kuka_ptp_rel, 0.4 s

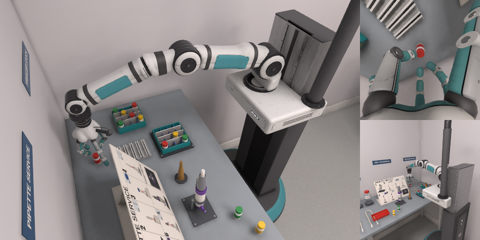R joints 5 71 39 0 70 -5, 800 -66 103, 0 0 -100, 100 0 0, 33, tips 0 -24 147, 112 -36 130, 14 20 146, -14 20 146, -112 -36 129. Torso joints 712. Base. Camera 730 696 947, -27 -65 -71, -92 39 0

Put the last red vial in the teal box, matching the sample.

PTP_REL {A1 0.01, A2 1.70, A3 -1.32, A4 0.00, A5 -0.35, A6 -0.01}
GRIP(32.4)
